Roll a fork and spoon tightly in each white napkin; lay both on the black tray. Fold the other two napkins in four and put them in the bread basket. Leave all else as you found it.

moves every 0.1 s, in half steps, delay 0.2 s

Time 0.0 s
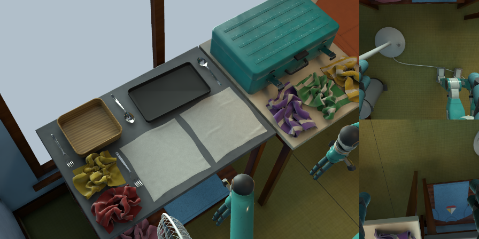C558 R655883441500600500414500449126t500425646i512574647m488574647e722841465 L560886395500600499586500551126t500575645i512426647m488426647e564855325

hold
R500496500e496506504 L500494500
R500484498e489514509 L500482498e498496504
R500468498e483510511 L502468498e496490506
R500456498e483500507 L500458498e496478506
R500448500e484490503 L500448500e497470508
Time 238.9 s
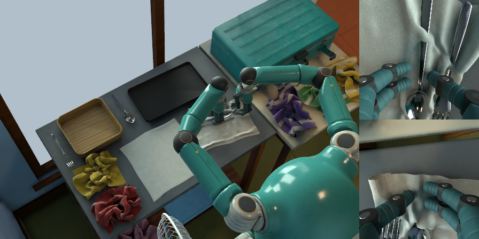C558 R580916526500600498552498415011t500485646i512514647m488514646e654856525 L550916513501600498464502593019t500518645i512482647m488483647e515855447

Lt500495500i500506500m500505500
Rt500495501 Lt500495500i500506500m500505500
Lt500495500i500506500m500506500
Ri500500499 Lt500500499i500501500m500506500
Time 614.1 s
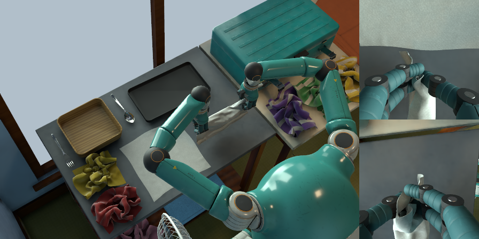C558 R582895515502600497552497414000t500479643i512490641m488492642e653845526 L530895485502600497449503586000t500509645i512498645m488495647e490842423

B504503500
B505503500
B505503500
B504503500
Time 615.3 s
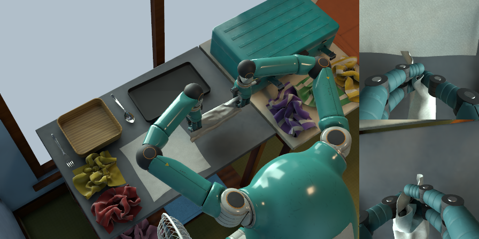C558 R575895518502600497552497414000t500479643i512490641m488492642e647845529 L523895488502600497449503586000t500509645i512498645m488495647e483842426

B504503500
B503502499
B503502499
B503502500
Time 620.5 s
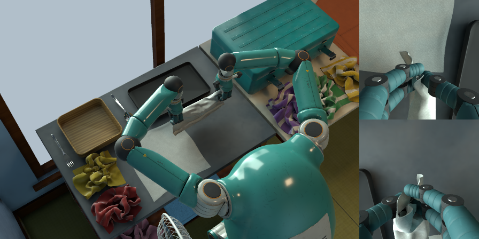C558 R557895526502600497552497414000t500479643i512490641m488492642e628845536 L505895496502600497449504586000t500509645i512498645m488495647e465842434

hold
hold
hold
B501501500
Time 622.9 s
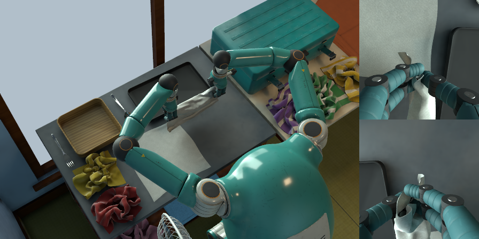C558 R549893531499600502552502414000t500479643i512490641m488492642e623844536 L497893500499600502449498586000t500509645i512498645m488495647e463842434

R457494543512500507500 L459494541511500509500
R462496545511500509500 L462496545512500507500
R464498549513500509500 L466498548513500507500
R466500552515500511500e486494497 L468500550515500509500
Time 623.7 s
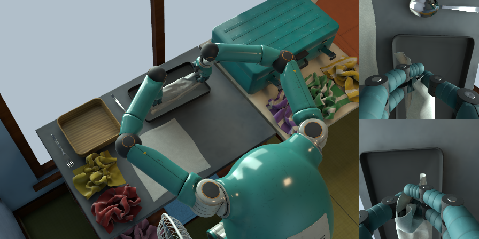C558 R532892551488597520550524417000t500480643i512490642m488492642e612843535 L481892520487597520450476583000t500509645i512498645m488495647e465842437

R468512550515500509500 L468512550515500509500
R472520548515500509500 L472520548515500509500
R477520538513500509500 L477520538513500509500
R484516527510500507500 L484516527510500507500
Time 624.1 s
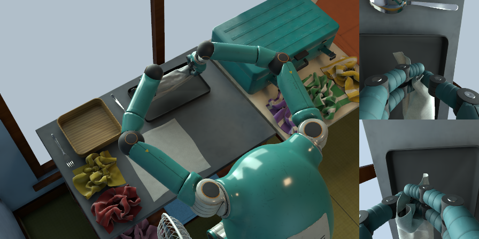C558 R525894563481593531549536420000t500480643i512490642m488492642e609845534 L474894532482593531452464580000t500509645i512498645m488495647e467844440

R491506513 L491508513
hold
R500500500
hold
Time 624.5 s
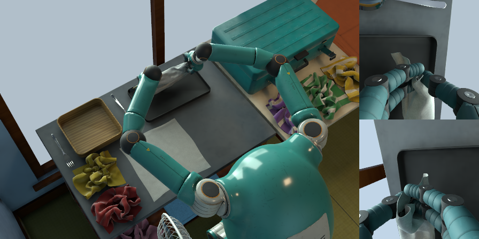C558 R522897568478591536547542422000t500480643i512490642m488492642e607848533 L470897537478591536453458578000t500509645i512498645m488495647e468847443

hold
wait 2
R500506502502500502500 L500506500504500500500
R500516504504500502500 L498514502506500502500
R500524502506500502500 L498522502506500504500e495502492
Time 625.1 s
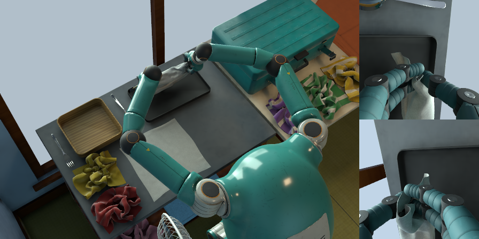C558 R522897568478591536547542422000t500480643i512490642m488492642e607848533 L471897537478591536453458578000t500509645i512498645m488495647e468847442

R500526500508500505500 L500526500506500504500e494506494
R504526498 L502526496
R507526492 L505528492
R507522487498500500500 L507522488500500498500
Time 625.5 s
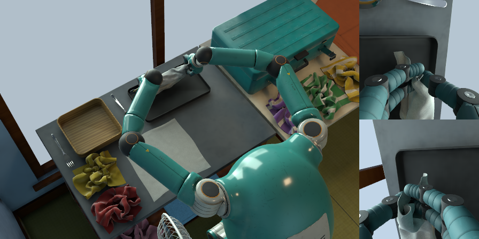C558 R521901568476589540546546424000t500480643i512490642m488492642e609850534 L470901537476589540454454576000t500509645i512498645m488495647e467848441

R509522483496500498500 L509522483496500498500
R509518483492500495500 L509520483492500495500
R509516483487500491500 L509518483487500491500
R509516483483500491500 L511516483483500489500
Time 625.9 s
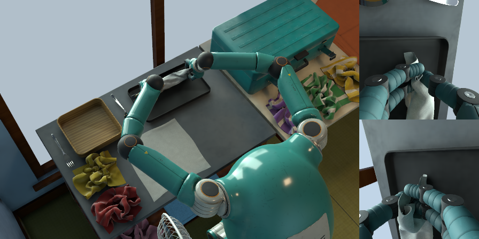C558 R523906566476589539546546424000t500480643i512490642m488492642e610853535 L472906535477589539454454576000t500509645i512498645m488495647e466851439

R509514483483500491500 L511514485483500489500
R511512485483500489500 L511510485483500491500
R509510485483500489500e486494495 L509508485483500491500
R507508487485500491500 L509508487485500491500
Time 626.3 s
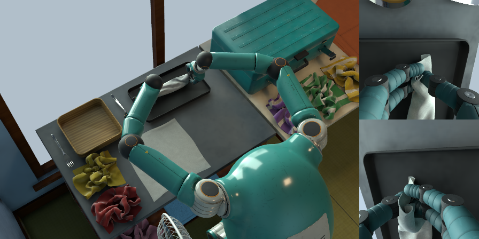C558 R525910562482594529549534420000t500480643i512490642m488492642e609854534 L474910531483594529451466580000t500509645i512498645m488495647e467852441

R507506487485500491500 L509508487485500489500
R509506489483500489500 L507508488483500489500
R507506488483500489500 L505504488483498491500
R505506488483500491500 L507504490483500491500
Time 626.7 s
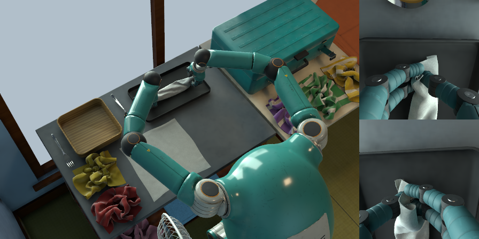C558 R527912558489598517551520416000t500480643i512490642m488492642e606854533 L476912527490598517449480584000t500509645i512498645m488495647e469852443

R507504490485500491500 L507504490483500491500
R507504492485500489500 L507504490483500491500
R505502492485500489500 L505502490485500491500
R503502492487500491500 L502502494487500491500
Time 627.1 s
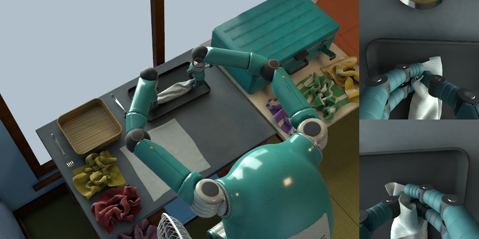C558 R529913556497600505552506415000t500480643i512490642m488492642e602854532 L478913525497600505448495585000t500509645i512498645m488495647e473853448

R502500496490500495500 L502500496490500493500
L502500498
hold
hold
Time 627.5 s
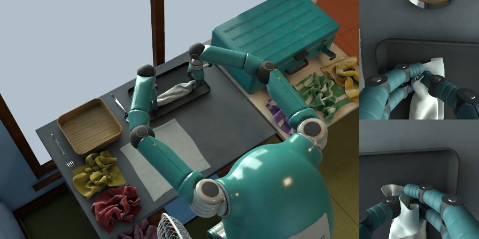C558 R530913554503600495552494415000t500480643i512490642m488492642e597855529 L479913523504600495448506585000t500509645i512498645m488495647e476853451

hold
hold
R502502500498500498500 L500502500498500500500
R502504498 L500504500
R500506498498500498500 L502506500498500500500
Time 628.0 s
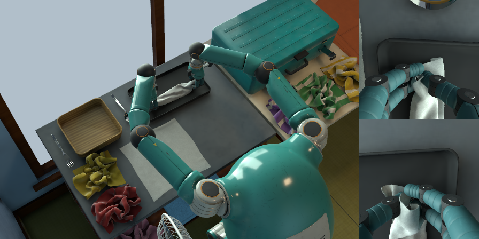C558 R530913554503600494552494415000t500480643i512490642m488492642e597855529 L479913523504600494448507585000t500509645i512498645m488495647e476853451

R500504498498500498500 L500506500498500500500
R500502500498500498500
hold
hold
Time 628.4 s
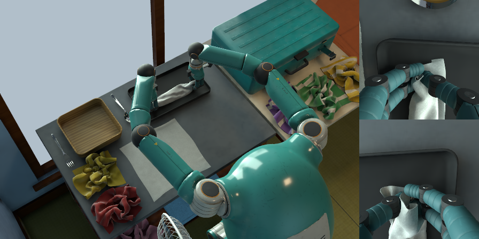C558 R530914554505600493552491415000t500480643i512490642m488492642e596855529 L479914523504600493448508585000t500509645i512498645m488495647e477854452

R498500500i500496497 Lt500481490i500513493
Rt500504499i500508502m500506501 L500500498t500492495i500501498m500505496
Rt500491502i500525505m500529505 L500498498t500514500i500480501m500483500
R500498500t500481503i500546506m500542505 L500498500498500498500t500529501i500467502m500468500
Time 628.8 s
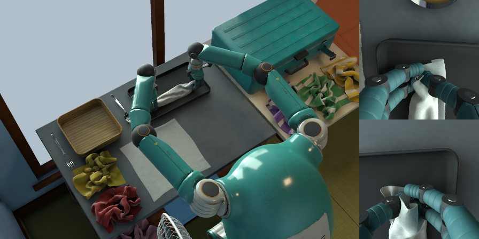C558 R530914554505600493552491415000t500480643i512490641m488492642e595855528 L479914523504600493448508585000t500509645i512498645m488495647e477854452

Rt500479503i500540504m500536503 Lt500533501i500468501m500467500
R500498500t500486501i500529501m500527500 L502498500t500523501i500476501m500476500
R500496500i500514499 L500496500t500509500m500489500
R500494500 L498496500i500494500
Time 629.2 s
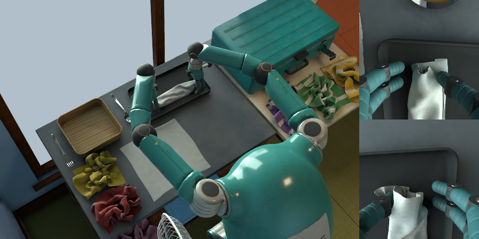C558 R530914554505600493552491415049t500463646i512530648m488529647e595855528 L479914523505600492448509585050t500536645i512469647m488467647e478854453

R502494502 L498494500m500499500
R502494502 L498492500
R502492502 L498492500
R500492502 L498492500
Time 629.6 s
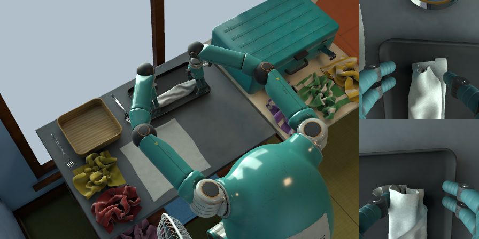C558 R530913554505600493552491415062t500460645i512539647m488539647e595855529 L479913523505600492448509585062t500540646i512461647m488461647e477853453

R500490502500500502500 L498490502502500502500
R498486502502500502500 L498486502504500502500
R500482502504500502500 L498482502504500502500
R498480502504500502500 L498480502
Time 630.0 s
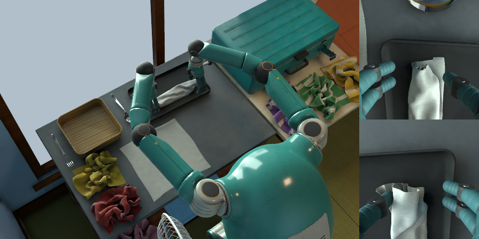C558 R530911555504600493552492415062t500460645i512539647m488539647e595854529 L478911523504600493448508585063t500540646i512461647m488461647e477852453

R498478504 L500478504502500502500
R498476504502500502500 L500476504504500502500
R498474502504500502500 L498474504504500502500
R500474502504500502500 L498474502504500500500
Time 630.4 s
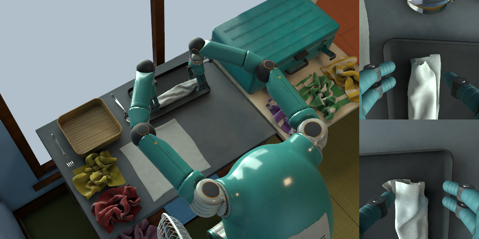C558 R530906555503600495552494415062t500460645i512539647m488539647e596852529 L478906524503600495448506585063t500540646i512461647m488461647e477850452

R500484502 L500482502502500500500
hold
R498500500
hold
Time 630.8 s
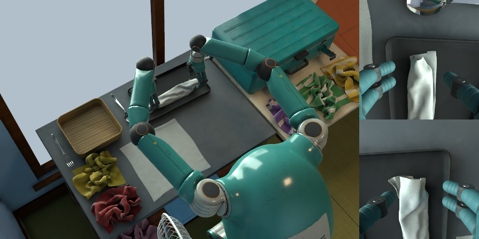C558 R530902556501600497552497415062t500460645i512539647m488539647e597850530 L478902524502600497448503585063t500540646i512461647m488461647e476847451

R500500500t500496500i500504500m500504500 L498500498500502500500t500496500i500504500m500504500
R498506506t500488500i500513500m500513500 L492494493500514500500t500495500i500505500m500505500
R495512512t500488500 L485488491498524500500t500495500i500505500m500505500
R495514514 L483484489498530500500t500498500i500502500m500502500
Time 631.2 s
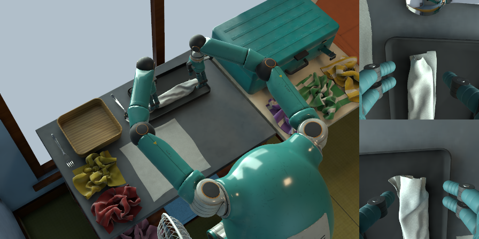C558 R529902556501600497552497415065t500458645i512541647m488541647e597850529 L477902524502600497450503586060t500539646i512462647m488462647e476847451

R495514514 L481486486498532500500t500491498i500507499m500507499
R495514512502500500500 L481488486498532500500t500496499i500503499m500503499
R497514510 L479492488498530500500t500490498i500508499m500508499
R497514508 L479496488498532500500t500503501i500499500m500498500
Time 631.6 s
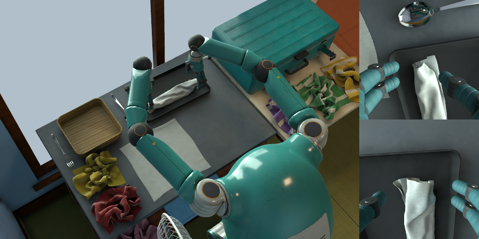C558 R528905559502600497552496415087t500448645i512551647m488551647e594851528 L474899521501600495470505595048t500532645i512467646m488467646e475846450

R498516504 L481498486496534500500m500498501
R498516502 L481500486494536500500
R500514502 L479498488494536502500
R500514500 L479498488496536502500
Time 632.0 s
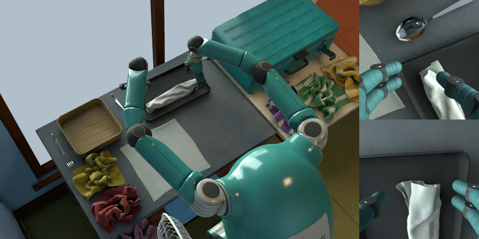C558 R528908560502600497552497415087t500447645i512552647m488552647e593852527 L470898519500600494491506599045t500531645i512469646m488469646e473845448

R500516500 L479498486496534502500
R498516500 L479500486496534502500
R500516502 L479500488494536502500
R500516500 L477500486494536500500
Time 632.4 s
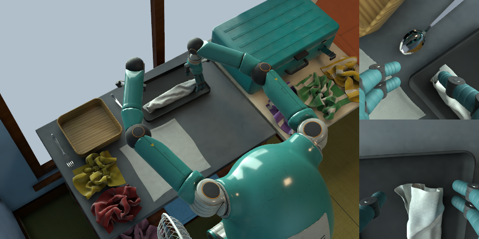C558 R528912560502600498552497415087t500447645i512552647m488552647e592854527 L465898516497599490521510597049t500534645i512468646m488467647e473845447

R500514500 L479500488496532500500
R500508500 L487500491498520500500
R500504500
L500500500
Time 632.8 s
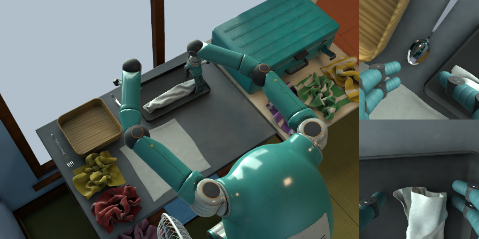C558 R528915560502600498552497415087t500447645i512552647m488552647e592856527 L460898513494599488544513589049t500534646i512468646m488467647e472844446

hold
Rt500507500i500496500m500496500 L500500500500502502500
R500500498t500515500i500489500m500488500 L496500498498510502500
R502498498t500513500i500488500 L492500495498518502500
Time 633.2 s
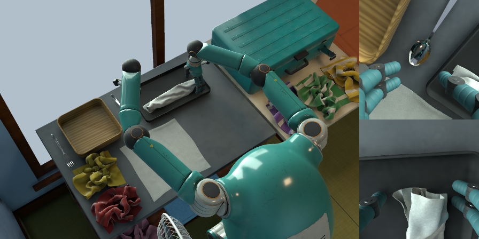C558 R528915560502600498552497415087t500447645i512552647m488552647e592856527 L460898513494599488545514588049t500534646i512468646m488467647e472844446

R502500498t500508500i500488500m500488500e506492502 L492502495498522502500
R502500496i500488500m500488500 L492502495498524504500
R502500496t500502500i500488500m500488500 L492504497496524504500
R502500496t500511500i500488500m500488500 L492504497496524504500
